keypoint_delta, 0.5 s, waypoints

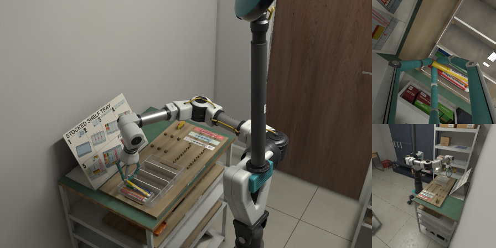R -277 1416 1524, -19 98 12, 83 22 -51, 11, tips 0 -10 199, 11 7 199, -11 7 199. Base. Camera 1491, 0 59 81, 100 0 0

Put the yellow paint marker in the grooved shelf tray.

R500504500508501494490497505t500502500i495498499m505498498 B500500500
